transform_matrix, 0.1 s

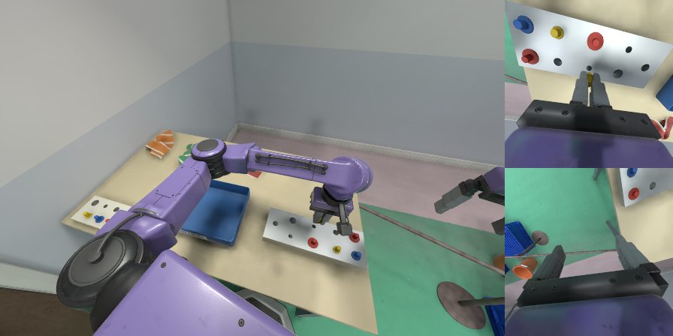R 498 -312 1039, 0 0 -100, 0 100 0, 94. L 421 -37 899, -1 0 -100, -21 98 0, 11. Base. Head 28 48. Camera 120 37 1390, 59 31 -74, 47 -88 0
right matrix: -1.000 0.000 0.000 0.498 0.000 1.000 0.000 -0.312 0.000 0.000 -1.000 1.039; gripper: 0.094
left matrix: -0.977 -0.214 -0.006 0.421 -0.214 0.977 0.001 -0.037 0.006 0.002 -1.000 0.899; gripper: 0.011
base: 0.000 0.000 0.000
head: 0.489 0.839

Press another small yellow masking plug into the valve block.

left matrix: -0.977 -0.214 -0.006 0.420 -0.214 0.977 0.001 -0.037 0.006 0.002 -1.000 0.892; gripper: 0.000
